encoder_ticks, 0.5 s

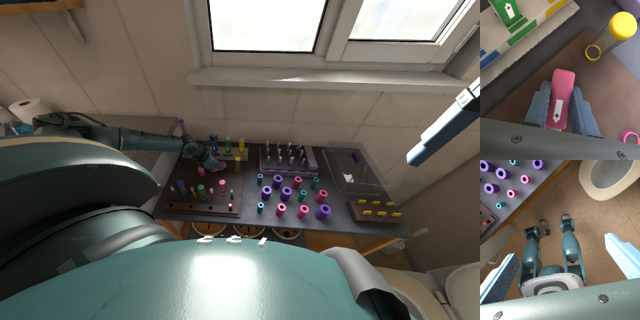R joints 133 39 -95 113 -50 98 -105, 328 -129 468, 0 0 -100, 0 -100 0, 110. L joints 48 74 -83 95 75 -27 -3, 465 385 41, 47 -23 -85, -45 -89 -1, 24. Torso joints 444. Base. Head 32 47. Camera 97 42 604, 58 36 -73, 53 -85 0
3562,2496,969,3331,1474,3161,851,110,2594,2886,1105,3127,2903,1746,2017,24,444,0,0,2048,2412,2580

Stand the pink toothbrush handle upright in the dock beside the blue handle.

3562,2496,969,3331,1474,3161,851,110,2638,2862,1133,3177,2784,1531,2298,20,444,0,0,2048,2411,2580
